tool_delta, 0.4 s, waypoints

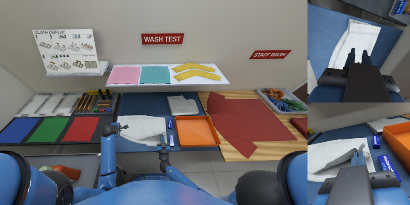R 69 832 328, -3 23 97, 100 0 3, 4. L -279 773 375, -3 87 50, -5 -50 86, 24. Base. Head 0 50. Camera 1688, 0 77 64, 100 0 0

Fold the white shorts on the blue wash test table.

R491500486500505500499 L500500500 B500500500
